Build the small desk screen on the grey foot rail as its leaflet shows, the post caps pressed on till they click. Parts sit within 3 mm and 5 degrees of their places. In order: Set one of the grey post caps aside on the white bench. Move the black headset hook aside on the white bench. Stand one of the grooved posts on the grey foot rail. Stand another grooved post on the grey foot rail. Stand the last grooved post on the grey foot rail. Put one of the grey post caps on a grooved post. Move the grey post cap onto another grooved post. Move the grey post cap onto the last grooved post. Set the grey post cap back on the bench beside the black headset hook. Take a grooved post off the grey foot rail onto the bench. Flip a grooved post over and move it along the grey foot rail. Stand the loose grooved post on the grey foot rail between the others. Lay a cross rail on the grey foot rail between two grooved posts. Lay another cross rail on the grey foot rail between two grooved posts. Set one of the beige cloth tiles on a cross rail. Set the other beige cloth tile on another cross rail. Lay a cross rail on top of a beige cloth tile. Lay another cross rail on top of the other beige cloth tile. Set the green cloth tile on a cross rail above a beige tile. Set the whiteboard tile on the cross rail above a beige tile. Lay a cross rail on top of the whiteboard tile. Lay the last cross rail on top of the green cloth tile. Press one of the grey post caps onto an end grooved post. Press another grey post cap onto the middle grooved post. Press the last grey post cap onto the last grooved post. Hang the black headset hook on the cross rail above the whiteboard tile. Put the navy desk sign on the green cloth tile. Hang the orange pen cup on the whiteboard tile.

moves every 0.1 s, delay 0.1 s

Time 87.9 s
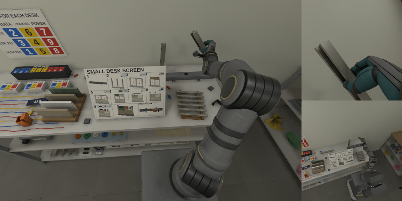C554 R577602416477544587569445546012t513528604i517553605m504551605e559557297

R539534505520511515500
R538533505520511516500
R537531505519511516500
R536528506519511516500
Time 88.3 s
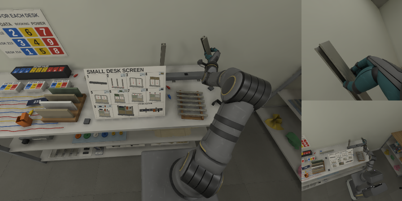C554 R587610418481524595581449529012t513528604i517553605m504551605e565565304

R535525506519511516500
R533519506519511516500
R531514506519511516500
R527508505517510515500
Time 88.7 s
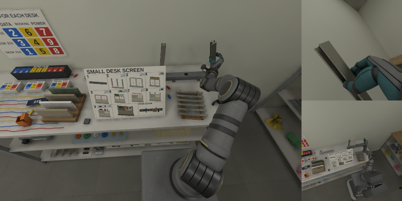C554 R600617420491499600592462508012t513528604i517553605m504551605e571580313

R522504504514508512500
R514501502509505508500
R508499501505503504500
hold
